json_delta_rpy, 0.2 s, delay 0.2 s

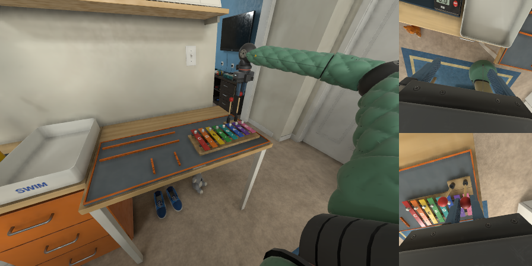R 770 -583 972, 0 0 -100, 0 -100 0, 23. L 590 483 1071, 0 0 -100, 0 -100 0, 110. Base. Head -24 34. Camera 140 -37 1224, 76 -33 -56, -40 -92 0

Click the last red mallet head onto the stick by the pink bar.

{"right": {"position": {"x": -0.4, "y": 0.3, "z": 0.0}, "grip": 0.00}, "left": {"position": {"x": -0.4, "y": 0.6, "z": 0.0}}}
